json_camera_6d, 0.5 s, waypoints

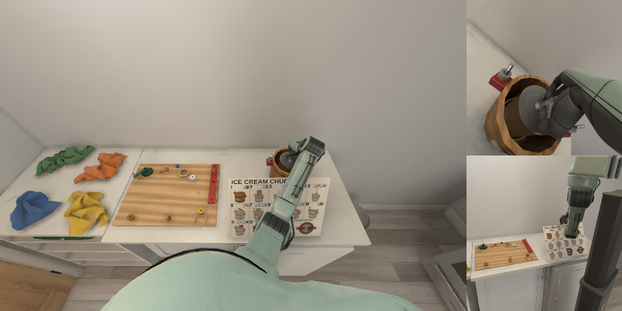R 307 19 929, 12 62 77, 0 -78 63, 16, tips 23 32 129, 23 80 131, 8 54 76, -14 52 68. Base. Head -25 49. Camera 872, 0 -66 -75
{"arm": {"position": [0.307, 0.019, 0.929], "rotation": [-0.993, 0.074, 0.096, 0.003, -0.779, 0.627], "gripper": 0.016, "thumb": [0.023, 0.032, 0.129], "index": [0.023, 0.080, 0.131], "middle": [0.008, 0.054, 0.076], "ring": [-0.014, 0.052, 0.068]}, "base": [0.000, 0.000, 0.000], "head": [-0.443, 0.849]}

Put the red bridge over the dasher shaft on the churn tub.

{"arm": {"position": [0.290, -0.048, 0.849], "rotation": [-0.990, 0.031, 0.139, 0.064, -0.775, 0.628], "gripper": 0.029, "thumb": [0.022, 0.023, 0.129], "index": [0.022, 0.090, 0.130], "middle": [0.008, 0.052, 0.087], "ring": [-0.014, 0.050, 0.075]}, "base": [0.000, 0.000, 0.000], "head": [-0.442, 0.849]}
